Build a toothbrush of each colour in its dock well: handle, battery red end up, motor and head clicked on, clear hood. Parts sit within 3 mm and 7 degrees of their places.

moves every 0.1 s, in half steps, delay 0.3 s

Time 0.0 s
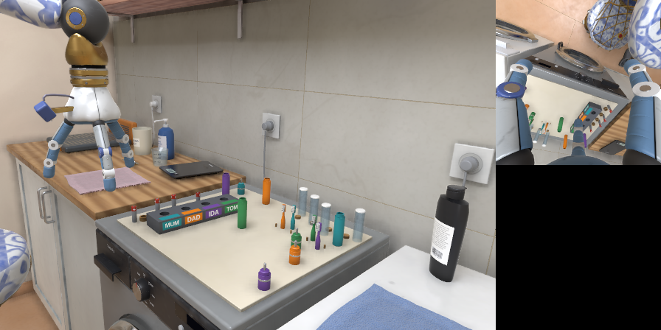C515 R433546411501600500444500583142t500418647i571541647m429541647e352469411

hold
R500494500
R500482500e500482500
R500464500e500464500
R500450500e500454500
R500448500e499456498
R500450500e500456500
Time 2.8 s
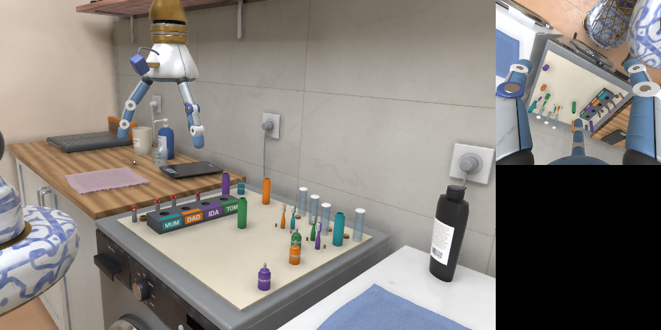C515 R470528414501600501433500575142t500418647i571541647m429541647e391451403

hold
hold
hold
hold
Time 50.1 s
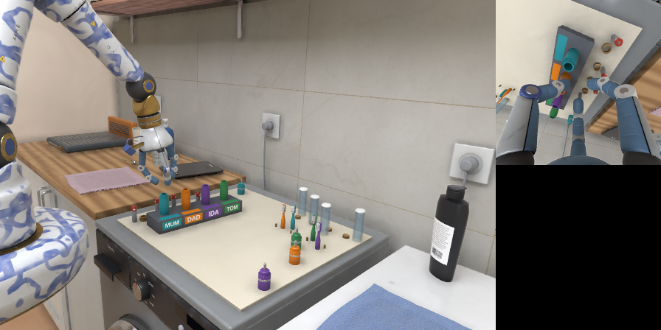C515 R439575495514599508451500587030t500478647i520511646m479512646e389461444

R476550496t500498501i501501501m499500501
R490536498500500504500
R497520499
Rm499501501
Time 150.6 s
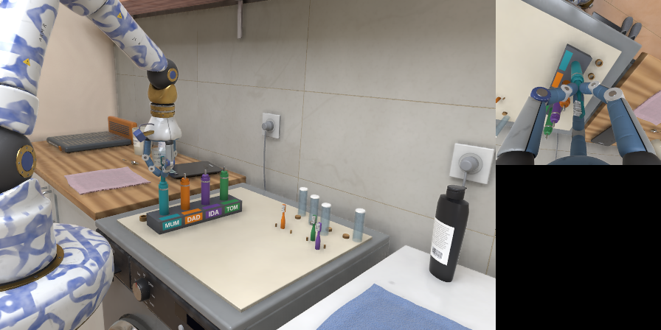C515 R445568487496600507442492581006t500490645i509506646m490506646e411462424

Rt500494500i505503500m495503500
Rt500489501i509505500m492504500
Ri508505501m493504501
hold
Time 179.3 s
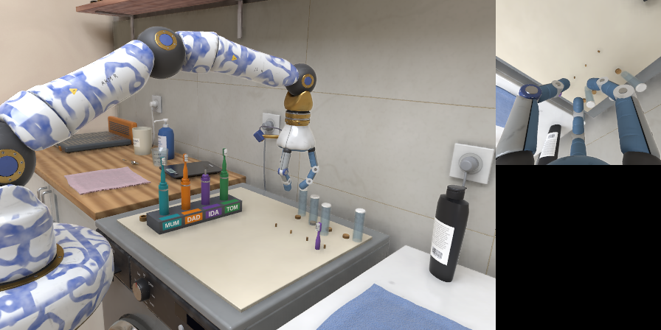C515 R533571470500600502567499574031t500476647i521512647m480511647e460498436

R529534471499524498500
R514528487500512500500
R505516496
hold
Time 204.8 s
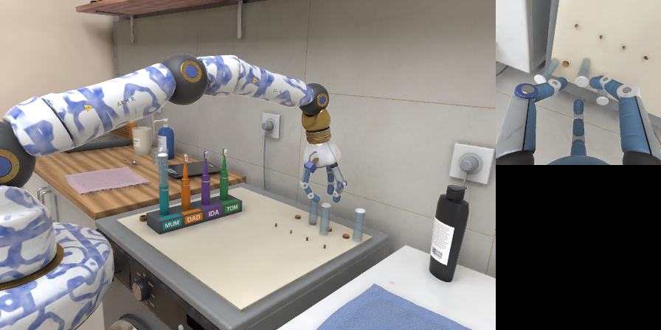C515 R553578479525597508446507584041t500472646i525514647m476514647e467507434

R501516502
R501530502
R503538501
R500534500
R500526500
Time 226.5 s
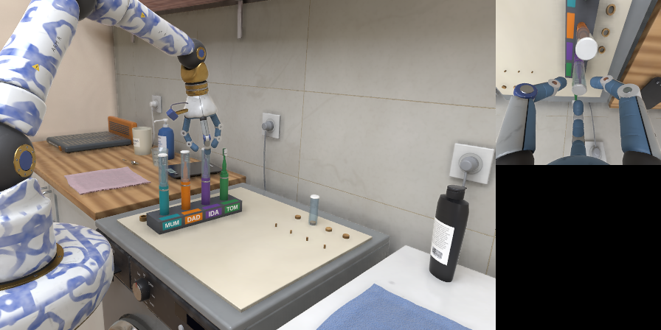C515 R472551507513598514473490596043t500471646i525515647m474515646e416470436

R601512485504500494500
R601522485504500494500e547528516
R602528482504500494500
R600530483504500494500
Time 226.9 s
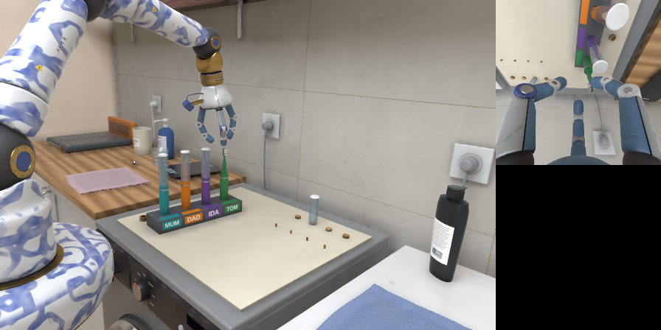C515 R487548504516597515473490596042t500471646i525515647m475515646e424472437

R598532484506500493500
R598536484506500493500
R596540485504500494500
R596542485504500494500
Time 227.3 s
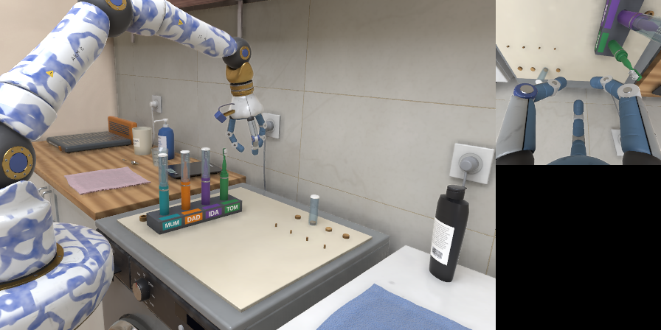C515 R508554501520596517472489595042t500471646i525515647m475515646e436480439

R594544485505500491500
R592548484
R585550488504500494500
R570550490504500494500
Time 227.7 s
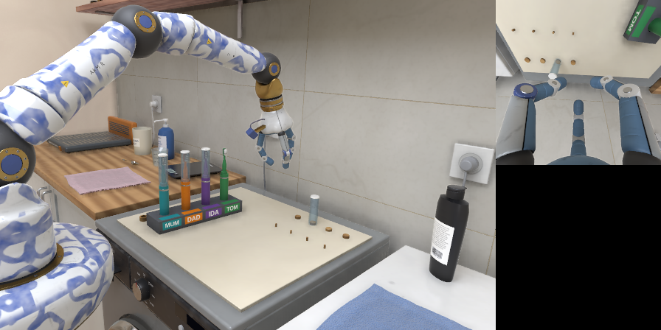C515 R529562498524595520472488595042t500471646i525515647m475515646e450490440

R551544492
R529536496503500497500
R514530498
R503516501
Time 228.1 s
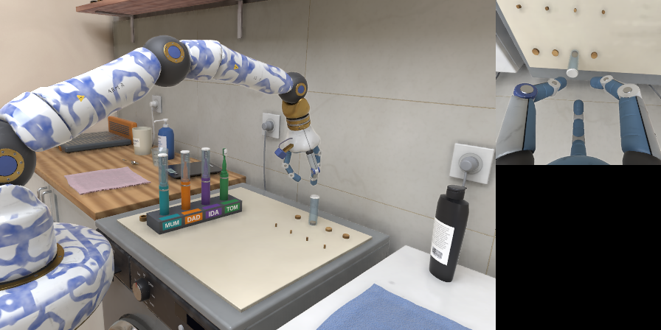C515 R545572495527594521471487595042t500471646i525515647m475515646e461503439

hold
hold
hold
R500516500
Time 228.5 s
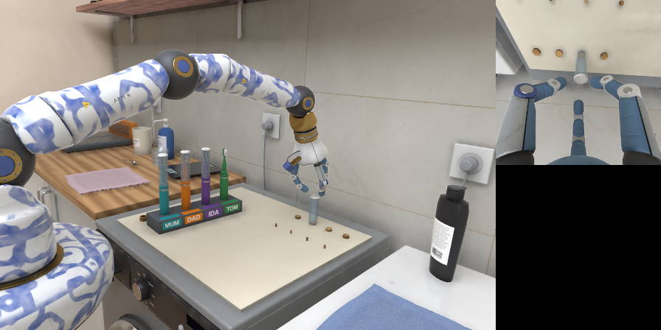C515 R548578495528593522471486595042t500471646i525515647m475515646e462505439

R501532502
R501538502
R500534500
R499528498
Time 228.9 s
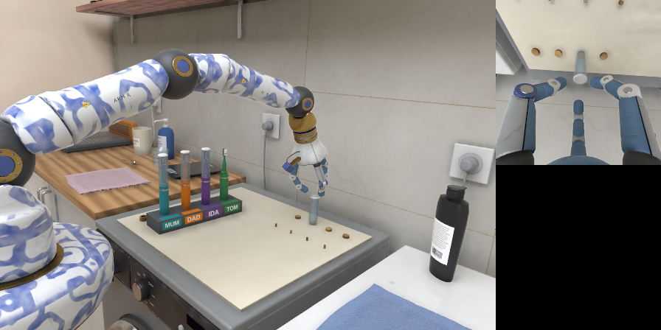C515 R548580495528593522471486595042t500471646i525515647m475515646e463506439

R500520500
R500510500
hold
hold
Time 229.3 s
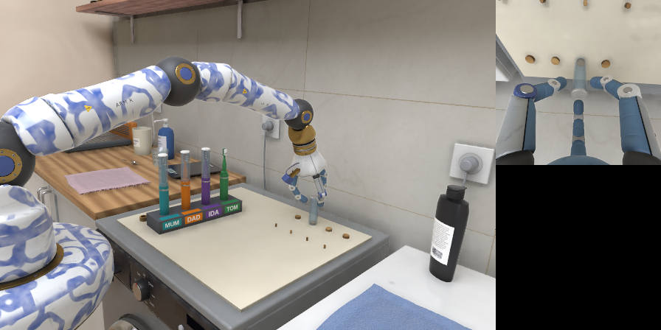C515 R548586495528593522471486595042t500471646i525515647m475515646e463509440

Rt500502500i498498500m502498500
Rt500505500i496497500m504497500
Ri496497500
Rt500505500i495498500m504498500
Rt500505500i495498500m504498500
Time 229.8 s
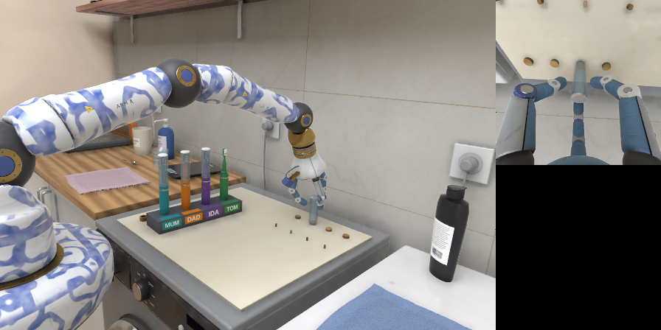C515 R548587495528593522471486595040t500472646i525514647m476514647e463509440

Rt500505500i495498500m504498500
Rt500505500i495497500m504498500
Rt500505500i495497500m504498500
Rt500501500i499499500m501500500
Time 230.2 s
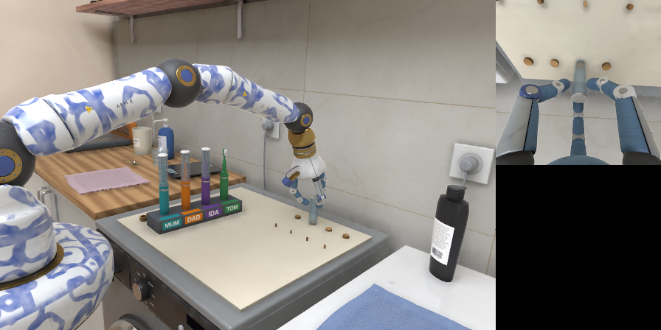C515 R548587495528593522471486595028t500479646i519511647m481511647e463509440

Rt500512494i484490491m516491491
Rt500523486i470482478m530483479
Rt500531479i462478466m537478467
Rm535479469
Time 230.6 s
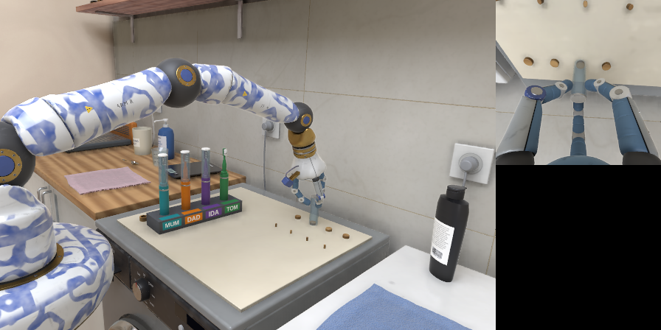C515 R548587495528593522471486595024t500481647i517510648m482510647e463509440

hold
Rt500529481i464477468
Ri465476468
hold
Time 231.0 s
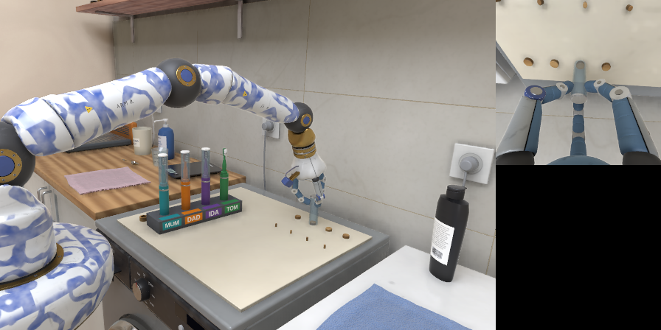C515 R548587495528593522471486595019t500484645i515511646m485509646e463509440

R501496502
R501482502e495494502
R496466502e491484504
R481452506500498500500e480468505
R462446513499498503500i465475468m535481471
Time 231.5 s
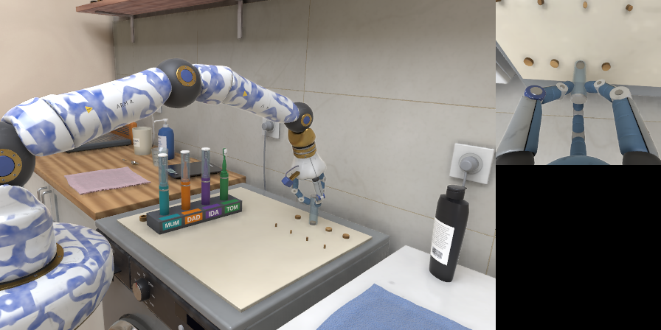C515 R548587495528593522471486595019t500484645i515511646m485509646e463509440

R441436520497498503500
R426428525495496504500
R418426528495496504500
R418428528495496504500
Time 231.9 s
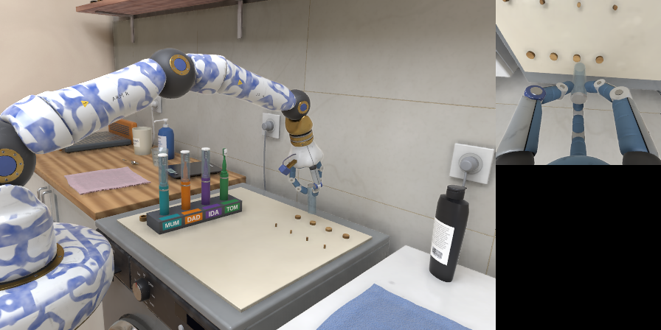C515 R543577497527594522470486594018t500484645i515510646m485509645e457500441

R417430529496498506500
R415430530496498506500
R415430530496496506500
R415432530494496505500
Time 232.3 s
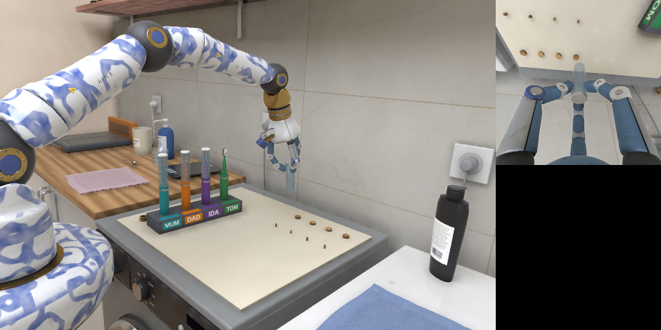C515 R526562503524595520468488594018t500484645i515510646m486509645e445489442

R415434530494496505500
R413438531496496506500
R413442531496496506500e459486506
R417448529496498506500i465475467
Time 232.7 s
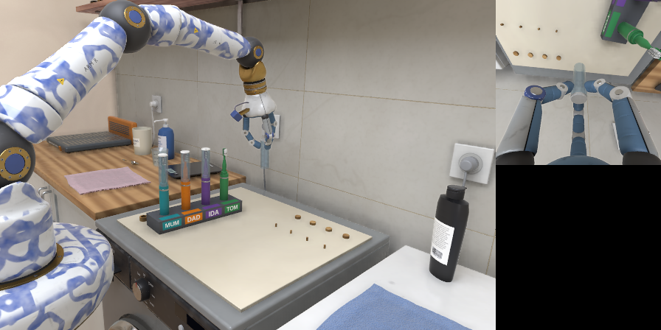C515 R508548509520596518466490594018t500484645i515510646m486509645e435482442

R428466526495498504500
R445484519497498503500
R467504510499498503500
R486518504
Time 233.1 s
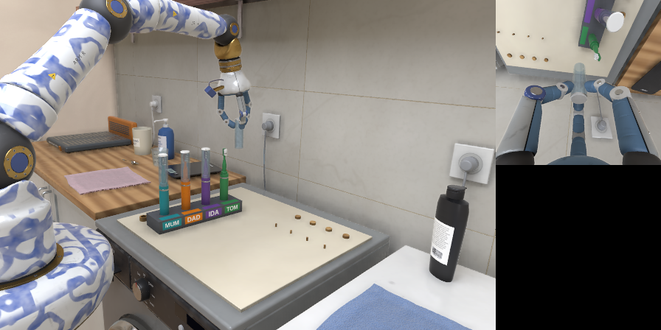C515 R490536515517597516465491593018t500484645i515510646m486509645e428479443

R498516501
hold
hold
hold
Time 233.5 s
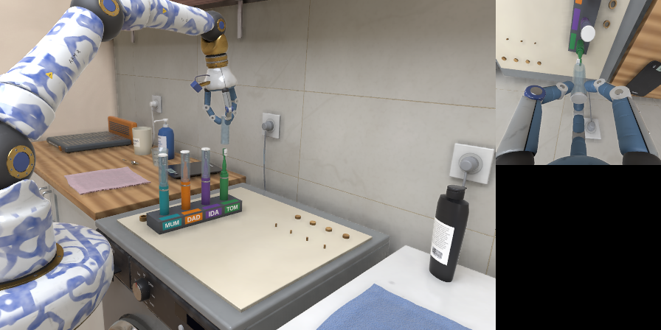C515 R484537517515598515464491593018t500484645i515510646m486509645e426479443

R499506498
R498512495502500499500
R498516495
R498518496502500499500
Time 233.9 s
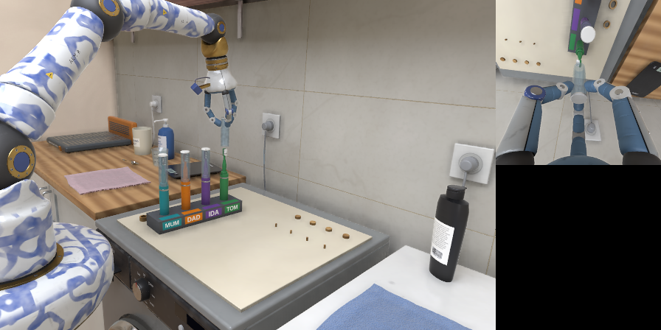C515 R484538517515598515464491593018t500484645i515510646m486509645e425479443

R500532500
R500544500i465474466m534481472
R500552500
R500554500
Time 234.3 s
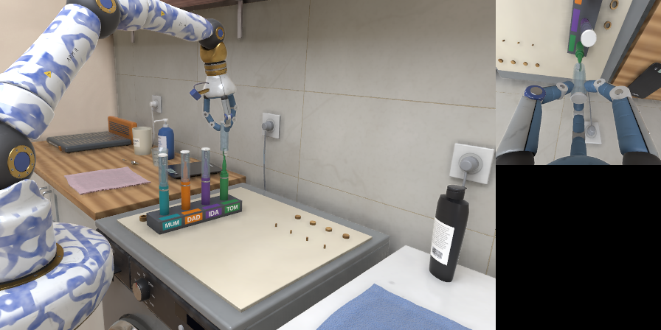C515 R484543517516597517464490593018t500484645i515510646m486509645e424477442

R498546501
R498536501
R500526500i464476467m532480473
R499522498
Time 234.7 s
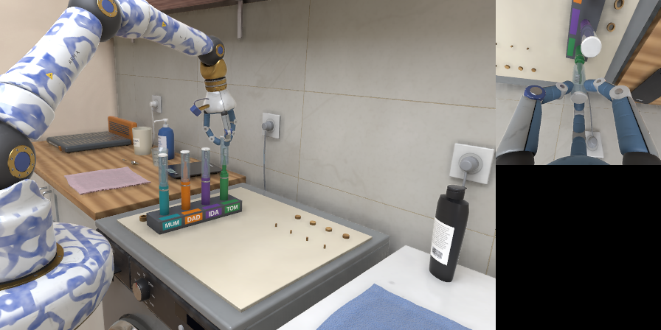C515 R484554517516597516464490593018t500483645i517508646m487510644e424479444

R499520498t501529481i462478466m530479474
R500520500
R503520501
R502522499
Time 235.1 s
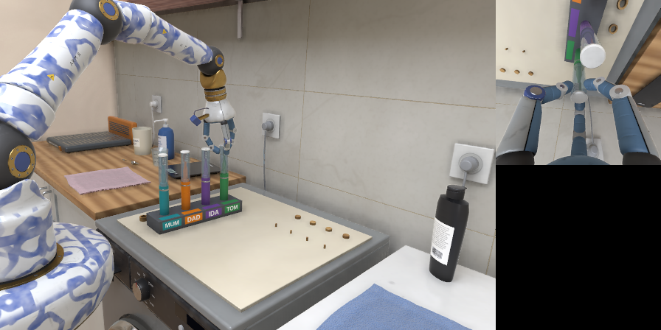C515 R483558517516597517464490593018t500483645i517508646m488510644e424480445

R500512500e494506505
R500500500i463479468m533479471
R500500500
R500500500
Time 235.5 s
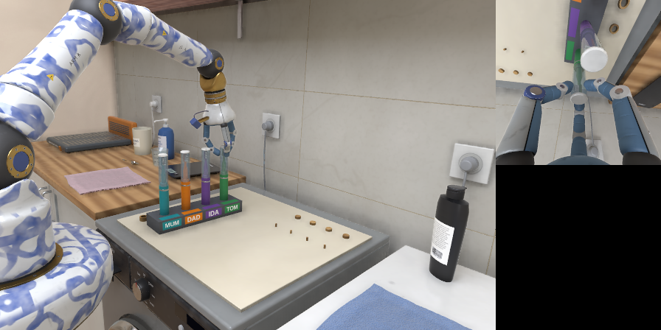C515 R484559517516597517464490593018t500483645i517508646m487509644e424480445

hold
hold
Rt500523486i470483478m526483480
Rt500508497i488494495m510494495
Rt500499500i500500501m500500501
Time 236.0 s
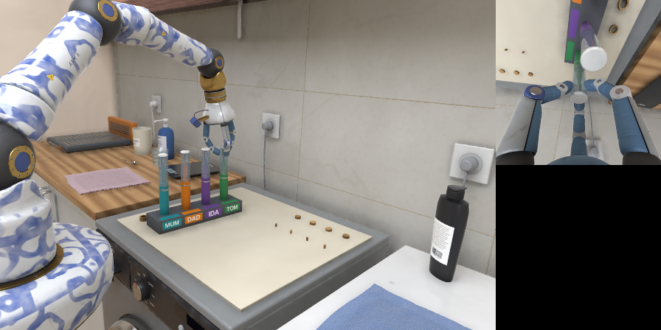C515 R484559517516597517464490593020t500482646i517509646m487510645e424481445

Rt500499500i501500500m499500500
Rt500499499i501500499m499500499
Rt500498499i501501499m499501499
Rt500494500i504503500m495503500
Rt500490501i507505500m491504501
Rt500492501m491503501
Rt500496501i503502500m494502501
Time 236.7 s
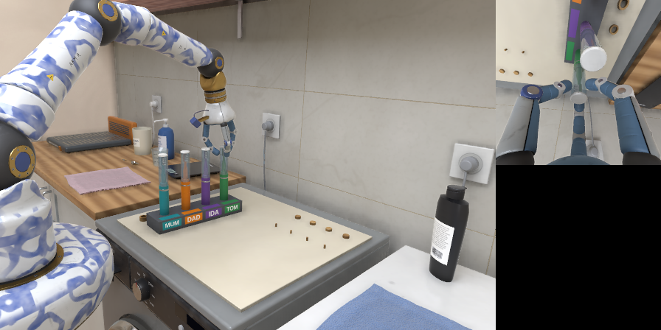C515 R484559517516597516464490593026t500479645i520511646m484511645e424481445

hold
Rm499500501
hold
hold
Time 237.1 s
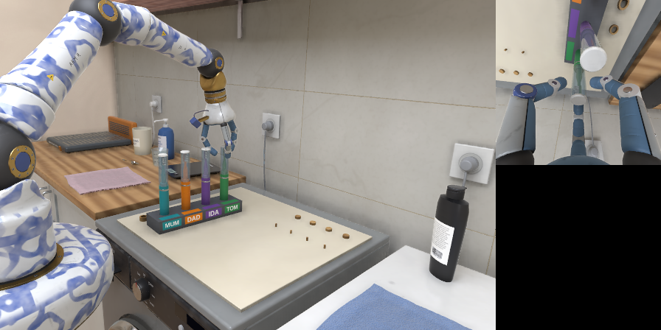C515 R484559517516597517464490593042t500471646i525514646m475515646e424481445

R500484500
R500470500
R499458498
R497456493t500497500i503502500m497502500
R487454475498500501500t500491500i508505500m492504500
R474454457497500503500t500488500i510506500m490506500
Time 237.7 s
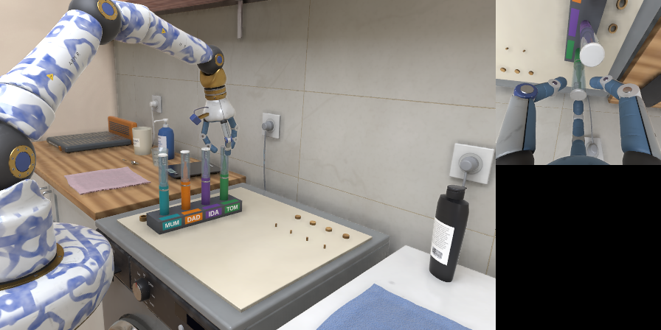C515 R484555517516597517464490593042t500471646i525514646m475514647e424479444

R463456438494500505500t500491500
R457460430494500505500
R458472433494500505500
R465482443
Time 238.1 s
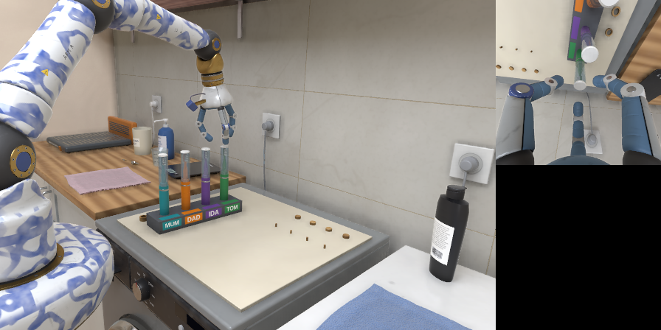C515 R480545511514598516464490593060t500462647i533519646m468519647e420471437

R477496460495500504500
R484506474
R492508488
hold
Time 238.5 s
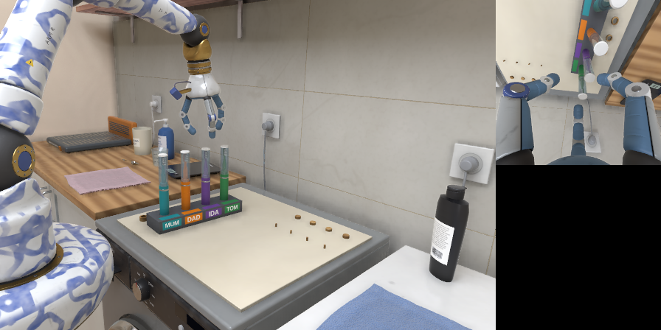C515 R472540498512598513464492593066t500459647i535520646m465520647e415463427

hold
R500500500
hold
hold
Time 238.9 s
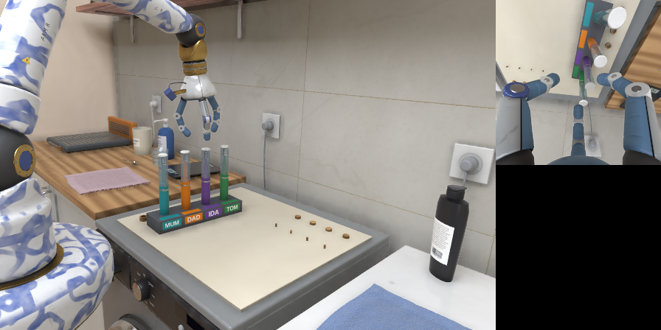C515 R470541495511599512465493593066t500459647i535520646m465520647e415462426

hold
hold
hold
hold
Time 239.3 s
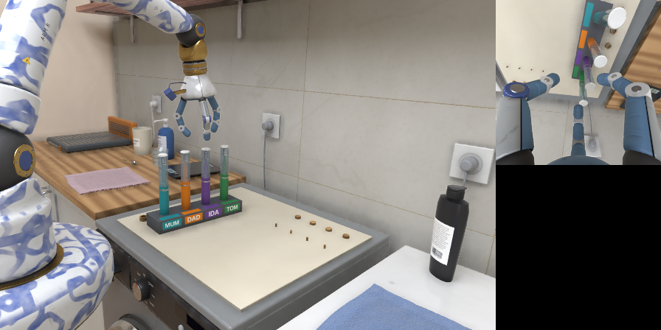C515 R470541495510599511465493593066t500459647i535520646m465520647e415463426

hold
hold
hold
hold
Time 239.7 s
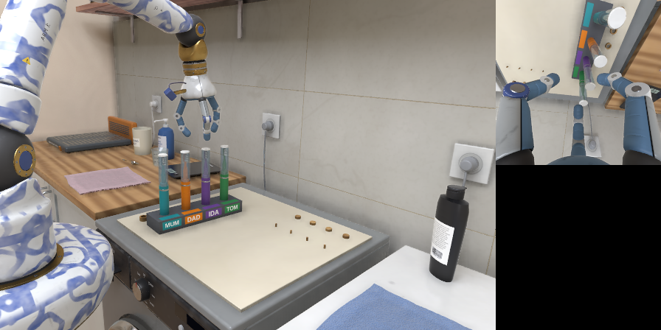C515 R470541495510599511465493593066t500459647i535520646m465520647e415463426

done
